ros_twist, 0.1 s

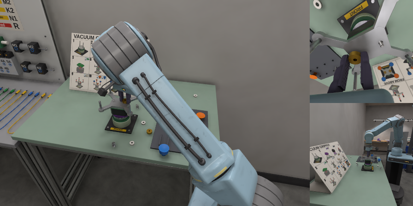R 569 -273 138, 1 -1 -100, 100 1 1, 22. Base. Camera 149 261 651, 35 -70 -62, -89 -46 2

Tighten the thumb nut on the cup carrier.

twist: {linear: {x: -0.008, y: -0.021, z: 0.005}, angular: {x: -0.02, y: 0.03, z: -1.98}}
gripper: {position: 0.012}
cmd_vel: {linear: {x: 0.000, y: 0.000}, angular: {z: 0.00}}
